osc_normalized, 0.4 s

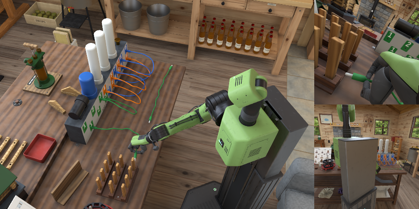R 439 -310 855, 21 6 -98, 80 -58 14, 0, tips 18 37 106, 19 53 107, 6 44 64, -10 42 57. Base. Camera 664 581 2345, -24 -60 -76, -93 36 0

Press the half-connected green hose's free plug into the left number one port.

[-0.009, -0.003, 0.019, -0.005, 0.004, 0.007, 0.99, 0.000, 0.000, 0.000, 0.000, 0.000, 0.000, 0.000, 0.006, -0.005, 0.000, 0.007, -0.006, 0.000, 0.000, 0.000]
